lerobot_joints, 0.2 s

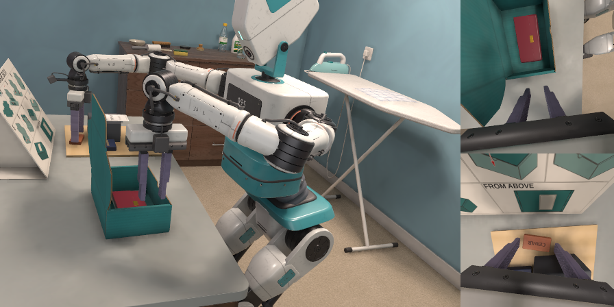R joints 95 56 -94 67 -88 91 -150, 538 -451 37, 0 0 -100, -34 -94 0, 91. L joints 102 42 -85 91 99 -103 -44, 490 223 137, 0 0 -100, -100 7 0, 36. Torso joints 200. Base. Camera 816 1096 625, -48 -80 -37, -88 46 14
{"right_j1.pos": 94.7, "right_j2.pos": 55.9, "right_j3.pos": -93.6, "right_j4.pos": 66.6, "right_j5.pos": -87.8, "right_j6.pos": 91.4, "right_j7.pos": -149.6, "right_grip.pos": 71, "left_j1.pos": 101.8, "left_j2.pos": 42.2, "left_j3.pos": -84.8, "left_j4.pos": 90.7, "left_j5.pos": 99.3, "left_j6.pos": -102.8, "left_j7.pos": -44.0, "left_grip.pos": 28, "t1.pos": 199.8, "forward.pos": 0.0, "left.pos": 0.0, "turn_left.pos": 0.0}

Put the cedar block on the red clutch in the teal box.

{"right_j1.pos": 93.7, "right_j2.pos": 55.9, "right_j3.pos": -93.7, "right_j4.pos": 66.7, "right_j5.pos": -88.0, "right_j6.pos": 90.3, "right_j7.pos": -149.5, "right_grip.pos": 71, "left_j1.pos": 101.8, "left_j2.pos": 42.2, "left_j3.pos": -84.8, "left_j4.pos": 90.7, "left_j5.pos": 99.3, "left_j6.pos": -102.8, "left_j7.pos": -44.0, "left_grip.pos": 28, "t1.pos": 199.8, "forward.pos": 0.0, "left.pos": 0.0, "turn_left.pos": 0.0}
